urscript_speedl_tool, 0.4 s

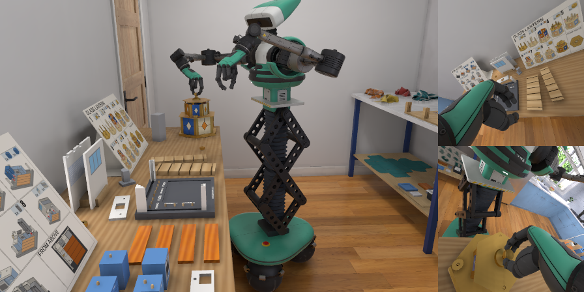R -130 285 1909, 0 100 0, 84 0 -54, 16, tips 15 30 124, 25 61 125, 7 63 125, -10 38 59, -21 41 52. L 29 180 1363, 1 100 0, 90 -1 43, 17, tips 15 -31 125, 24 -63 125, 6 -63 125, -10 -40 66, -22 -39 59. Base. Camera 513, -1 30 96, 100 2 0

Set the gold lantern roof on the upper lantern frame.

speedl(in_tool([-0.002, 0.001, 0.018, 0.00, 0.00, 0.00]), a=5) # right
rq_move(250) # right
set_thumb([0.000, 0.000, 0.000]) # right
set_index([0.000, 0.000, 0.000]) # right
set_middle([0.000, 0.000, 0.000]) # right
set_ring([0.000, 0.000, 0.000]) # right
set_little([0.000, 0.000, 0.000]) # right
speedl(in_tool([0.000, 0.000, 0.000, 0.00, 0.00, 0.00]), a=5) # left
rq_move(208) # left
set_thumb([0.000, 0.000, 0.000]) # left
set_index([0.000, 0.000, 0.000]) # left
set_middle([0.000, 0.000, 0.000]) # left
set_ring([0.000, 0.000, 0.000]) # left
set_little([0.000, 0.000, 0.000]) # left
set_base([0.000, 0.000, 0.000])
